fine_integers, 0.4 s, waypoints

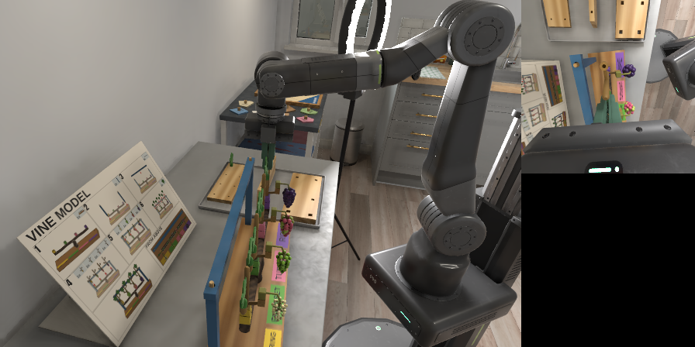R 436 -244 281, 0 0 -100, -88 48 0, 2. Base. Camera 742 434 692, -34 -79 -51, -93 37 4
43613,-24370,28137,-16016,27008,53,161,0,0,0

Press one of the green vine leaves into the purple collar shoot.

43665,-24430,27887,-15993,27010,32,2241,-22,-5,-3
